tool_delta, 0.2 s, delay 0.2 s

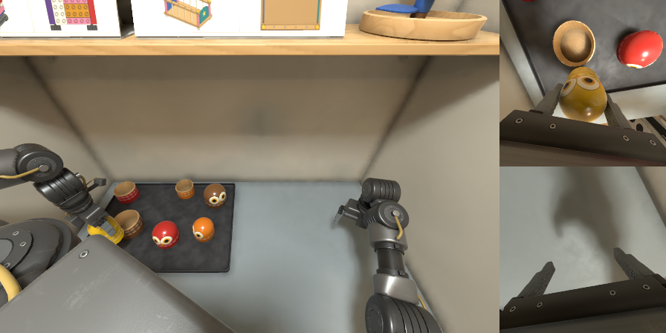R 371 635 356, 0 100 0, 88 0 -48, 110. L -485 582 331, 0 100 0, 91 0 -40, 71. Base. Head 29 43. Camera 738, 0 68 73, 100 0 0

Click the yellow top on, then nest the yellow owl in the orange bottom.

R501498501500500500500 L610517496500500492490 B500500500
